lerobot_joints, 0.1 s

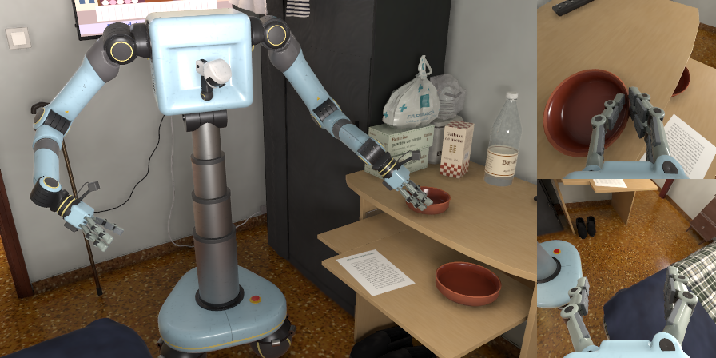R joints -17 45 93 102 -58 74, 358 -330 183, 35 72 -59, 93 -25 25, 104. L joints -1 33 89 -11 -59 -121, 471 586 191, 48 60 -64, 74 -67 -7, 6. Torso joints 466. Camera 1650 -243 876, -88 25 -40, 28 96 -3
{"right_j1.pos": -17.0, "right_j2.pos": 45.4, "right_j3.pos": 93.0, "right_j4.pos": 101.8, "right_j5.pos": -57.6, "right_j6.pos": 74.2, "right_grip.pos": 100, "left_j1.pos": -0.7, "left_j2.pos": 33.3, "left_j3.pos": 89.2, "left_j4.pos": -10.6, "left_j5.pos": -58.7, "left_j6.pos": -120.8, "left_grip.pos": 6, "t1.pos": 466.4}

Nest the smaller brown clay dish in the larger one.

{"right_j1.pos": -17.0, "right_j2.pos": 45.4, "right_j3.pos": 92.9, "right_j4.pos": 101.9, "right_j5.pos": -57.6, "right_j6.pos": 74.1, "right_grip.pos": 100, "left_j1.pos": -0.8, "left_j2.pos": 34.4, "left_j3.pos": 91.9, "left_j4.pos": -9.3, "left_j5.pos": -61.2, "left_j6.pos": -121.0, "left_grip.pos": 0, "t1.pos": 466.5}
